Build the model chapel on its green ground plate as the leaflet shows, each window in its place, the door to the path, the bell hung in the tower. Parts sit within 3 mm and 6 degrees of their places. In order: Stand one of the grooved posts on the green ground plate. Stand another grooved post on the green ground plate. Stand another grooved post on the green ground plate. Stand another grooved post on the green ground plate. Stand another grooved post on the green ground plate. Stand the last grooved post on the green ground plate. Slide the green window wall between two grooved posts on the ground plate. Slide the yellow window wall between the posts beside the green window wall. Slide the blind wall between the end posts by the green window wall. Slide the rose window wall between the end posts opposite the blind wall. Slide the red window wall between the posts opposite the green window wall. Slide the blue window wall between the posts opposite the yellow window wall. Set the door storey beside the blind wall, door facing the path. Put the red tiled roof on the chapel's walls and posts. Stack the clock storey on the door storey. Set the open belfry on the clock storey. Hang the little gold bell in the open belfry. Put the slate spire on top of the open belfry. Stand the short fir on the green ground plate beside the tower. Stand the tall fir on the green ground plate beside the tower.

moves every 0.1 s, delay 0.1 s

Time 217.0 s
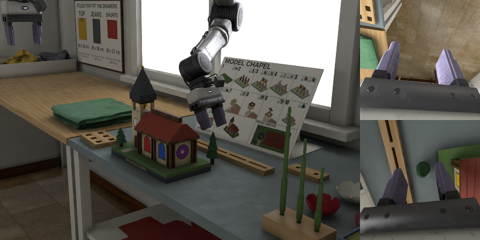C514 R526585554530588462421500438048e541509639 L393526559500600500420500440062e384488478

R500523500
R500527500
R500527500
R500525500
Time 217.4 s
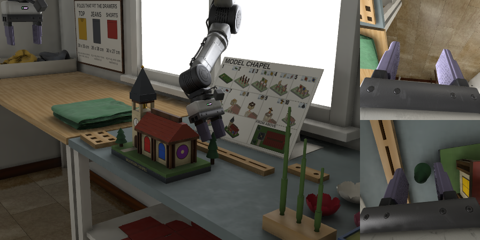C514 R526596554530588462421500438044e539511635 L393526559500600500420500440062e384488478

R499519500
R500513500
R500506500
hold
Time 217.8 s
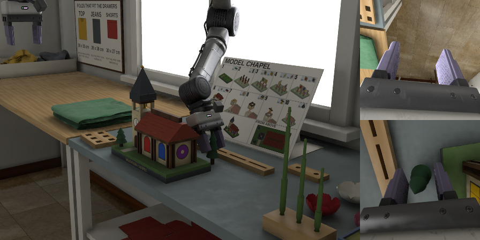C514 R526602554530588462421500439044e537512632 L393526559500600500420500440062e384488478

hold
R500500501500500500460
R500500501500500500460
R500500500500500500460
R500500500500500500460
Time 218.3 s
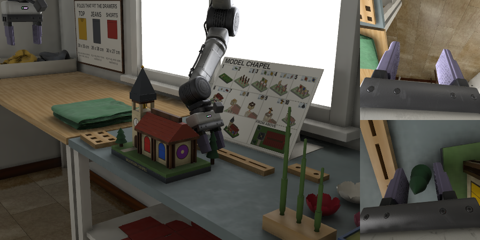C514 R526602554530588462421500439034e537512632 L393526559500600500420500440062e384488478

R500500500500500500466
hold
hold
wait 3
R500491500
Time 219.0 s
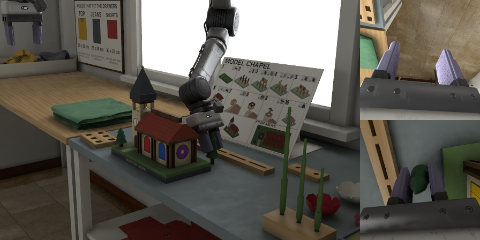C514 R526602554530588462421500439028e537512632 L393526559500600500420500440062e384488478

R499481502500501500500
R491476514500505500500
R483477527500510500500
R475484538500515500500
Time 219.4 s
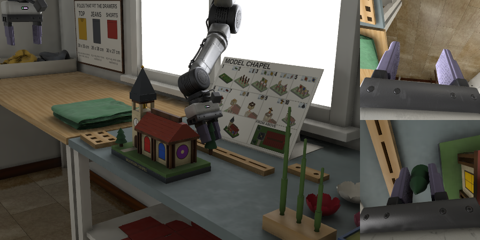C514 R522593560527588460417500445028e540508640 L393526559500600500420500440062e384488478

R473490542500518500500
R472493542500519500500
R473494540500520500500
R473495537500520500500
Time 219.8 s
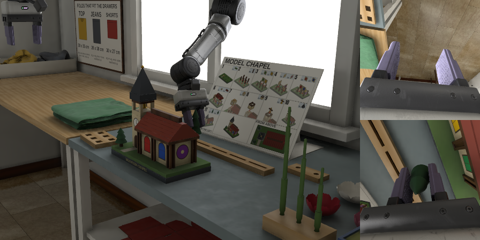C514 R511589577515588454405501470028e544501651 L393526559500600500420500440062e384488478

R472495535500519501500
R469494533500519501500
R465494530500520500500
R457494520500520500500
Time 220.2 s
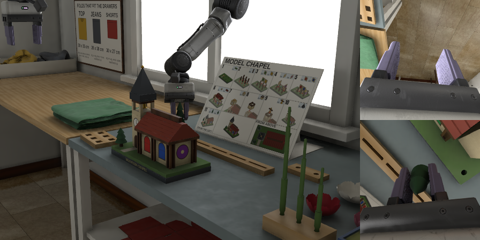C514 R499587590503588452400500495028e546497655 L393526559500600500420500440062e384488478

R452496508500518500500
R454501498500515500500
R463506493500511500500
R479511494500507500500
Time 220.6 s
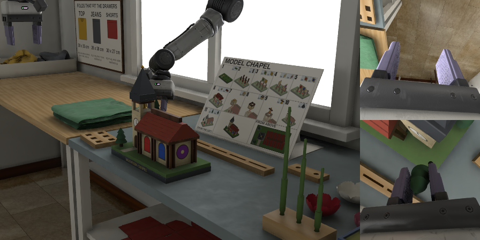C514 R479587592491588453402501521028e539501652 L393526559500600500420500440062e384488478

R491513497
R499508500
hold
hold
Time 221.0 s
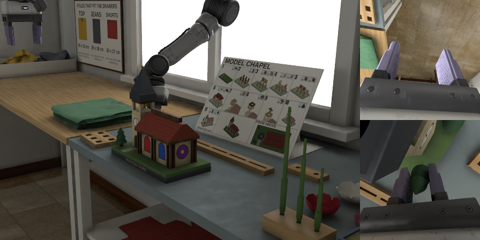C514 R477590592489588453403501523028e537503650 L393526559500600500420500440062e384488478

R500500500
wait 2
R501507500500500501500
R501514500500500502500
R501513499
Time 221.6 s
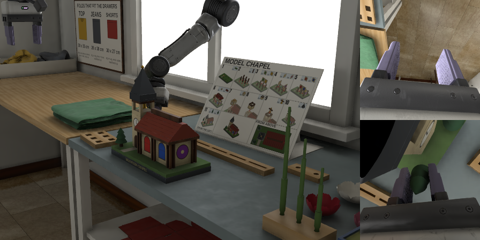C514 R477593592488587453403499523028e537503649 L393526559500600500420500440062e384488478

R500508500
R500506501
R500506501
R500506500
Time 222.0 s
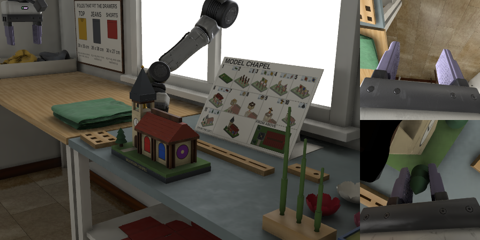C514 R477597592488587453403499523028e536504648 L393526559500600500420500440062e384488478

R500505500
R500503500
hold
hold
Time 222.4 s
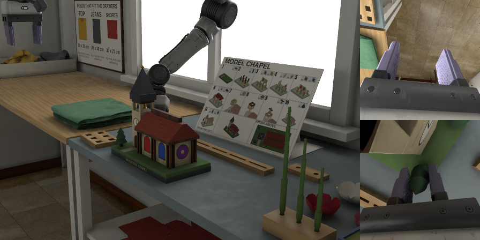C514 R477598592488587453403499523028e535505647 L393526559500600500420500440062e384488478

R500501500500500500513
hold
hold
hold
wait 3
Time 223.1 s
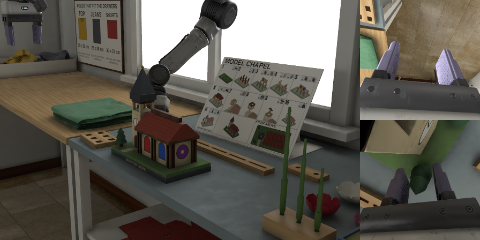C514 R477598592488587453403499523041e535505647 L393526559500600500420500440062e384488478

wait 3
R501492504
R502484509
R504476515502500499500
R505471517505500498500
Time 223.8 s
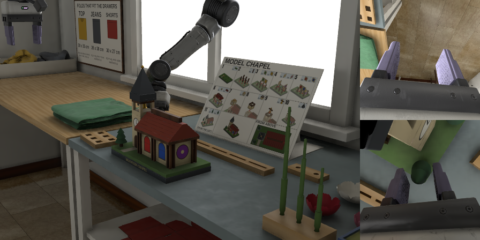C514 R478592595488588454403499523041e538502651 L393526559500600500420500440062e384488478

R505472517510500497500
R504477516515500496500
R503480514517500496500
R503481514517500496500e499496506
